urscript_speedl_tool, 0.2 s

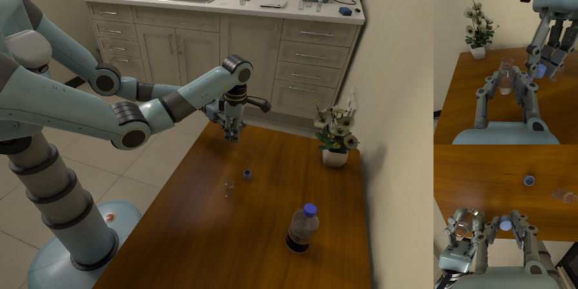R 51 507 630, -1 100 1, -27 1 -96, 23. L 84 514 695, 75 14 -65, -66 0 -75, 22. Camera 617, 0 65 76, 100 1 0

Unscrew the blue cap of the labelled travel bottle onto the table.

speedl(in_tool([-0.043, 0.054, 0.220, 0.01, 0.00, 1.23]), a=5) # right
rq_move(255) # right
speedl(in_tool([0.000, 0.000, 0.001, 0.00, 0.00, 0.00]), a=5) # left
rq_move(255) # left
